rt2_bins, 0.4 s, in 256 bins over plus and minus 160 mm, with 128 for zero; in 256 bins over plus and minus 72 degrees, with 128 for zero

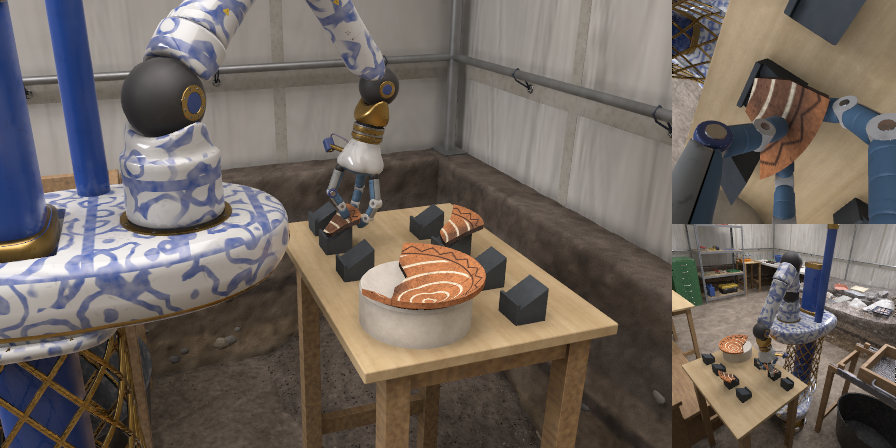R 391 209 69, -24 -1 -97, 97 -2 -24, 33, tips 0 -5 142, 29 18 147, -29 17 147. Base. Camera 23 -925 529, 27 89 -37, 96 -29 -1

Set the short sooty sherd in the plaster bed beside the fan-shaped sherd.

0 128 128 134 128 128 128 202 128 129 127 128 127 128 128 128 128 128 128 128
